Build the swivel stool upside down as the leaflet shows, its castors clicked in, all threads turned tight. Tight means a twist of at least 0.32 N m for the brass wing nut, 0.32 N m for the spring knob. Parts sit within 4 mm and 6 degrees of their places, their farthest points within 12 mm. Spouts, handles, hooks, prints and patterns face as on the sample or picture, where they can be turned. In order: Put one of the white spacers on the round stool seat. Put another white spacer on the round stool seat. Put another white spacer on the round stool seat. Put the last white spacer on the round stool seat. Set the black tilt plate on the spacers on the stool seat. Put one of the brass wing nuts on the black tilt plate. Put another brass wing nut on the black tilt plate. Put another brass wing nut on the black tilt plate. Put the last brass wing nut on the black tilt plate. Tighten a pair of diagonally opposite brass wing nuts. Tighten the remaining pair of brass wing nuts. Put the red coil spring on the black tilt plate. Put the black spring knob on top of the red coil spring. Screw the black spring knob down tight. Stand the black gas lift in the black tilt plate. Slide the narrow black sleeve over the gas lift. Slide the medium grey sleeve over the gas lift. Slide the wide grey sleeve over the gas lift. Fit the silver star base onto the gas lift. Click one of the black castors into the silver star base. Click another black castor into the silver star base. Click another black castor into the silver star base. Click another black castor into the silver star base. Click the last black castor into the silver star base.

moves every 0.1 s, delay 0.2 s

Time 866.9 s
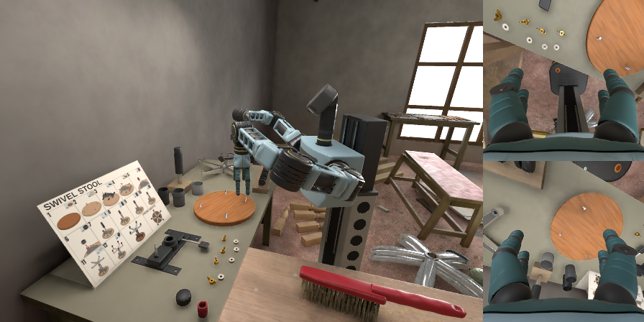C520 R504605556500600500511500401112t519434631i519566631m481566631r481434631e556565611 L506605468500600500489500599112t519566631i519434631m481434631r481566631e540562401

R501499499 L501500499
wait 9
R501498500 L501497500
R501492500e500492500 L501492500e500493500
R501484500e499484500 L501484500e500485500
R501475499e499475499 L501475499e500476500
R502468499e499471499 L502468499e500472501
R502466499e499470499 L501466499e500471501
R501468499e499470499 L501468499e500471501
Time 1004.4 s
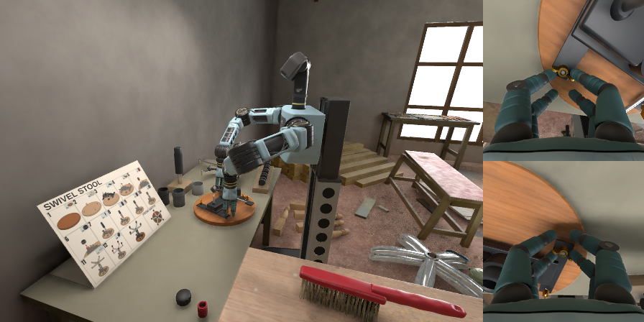C520 R480655560500600500536500593017t519483631i519516631m481517631r481483631e509562619 L494655497500600500520500598018t519517631i519483631m481483631r481516631e510565431

R512500507500582500500e504502508 L491499493500582500500i500501500
R513499504500582500500 L489499495500582500500i500502500e497494503
R513499501500582500500 L488500498500582500500e497500504
R513499499500582499500r500502500 L488499500500582500500e496499505
R513500496500581499500m500498500 L489499503500581500500i500502500e493495508
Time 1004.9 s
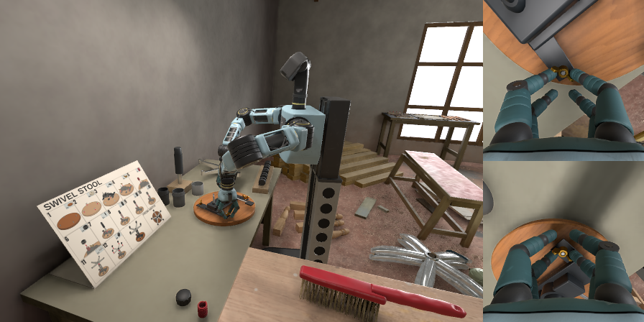C520 R484655563499600500600501508017t519483631i519516631m481517631r481482631e511563624 L490655493500600500597500525018t519517631i519483631m481483631r481516631e509559431

R511499495500573500500 L491499505500573501500
R505496498500532500500 L497496503500532501500
R499492502500484500500 L504492500500484500500
R494489505500446500500 L510489497500446500500
R491487505500428500500 L513487497500428500500
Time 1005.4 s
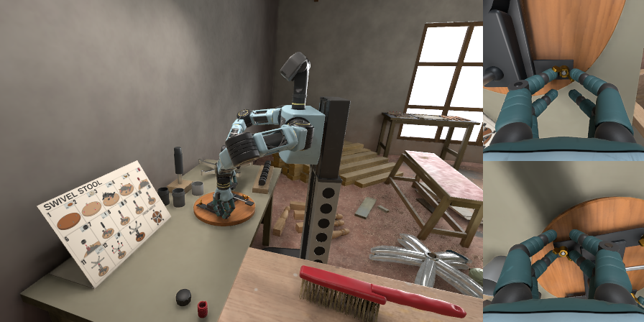C520 R487655561500600500571500429017t519483631i519516631m481517631r481483631e512565625 L486655494500600500582500443017t519517631i519483631m481483631r481516631e507558433

R489489503500421500500m500501500e497487497 L513488499500421500500i500501500e508504492
R487491501500419500500m500501500r500499500e496488494 L512491502500419500500i500499500e506504493
R488494498500419500500e495491491 L512494505500419500500e503506497
R489496495500419500500e494494490 L511497507500419500500e501508501
R491498492500418500500e494497488 L509498510500418500500
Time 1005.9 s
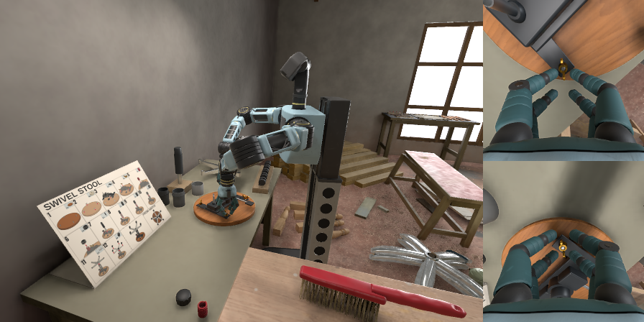C520 R483651563500600500598500519017t519483631i519516631m481516631r481484631e512561625 L491651494500600500593500536016t519517631i519484631m481483631r481516631e511559429

R493499490500418500500e494499487 L507499511500418500500
R495499489499418500500e494498487 L505499512500418500500
R498499488499419500500 L502500513500419500500
R501500488499419500500 L499501513500419500500
R503502488499419501500 L496502512500419500500
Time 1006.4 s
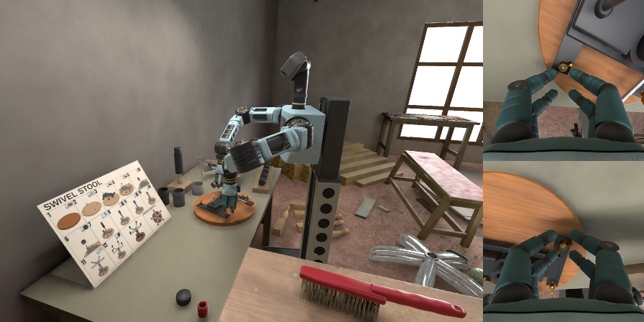C520 R480650559501600500526500597017t519483631i519516631m481517631r481483631e509560621 L494650497500600500509500600017t519517631i519484631m481483631r481516631e511563430

R506507489499418501500 L494507511500418500500e495513509
R507512491500426500500 L493511509500426500500
R504514496500468500500 L498514504500468500500
R499513502500516500500 L503513499500516500500
R496508508500555500500 L507509494500554500500
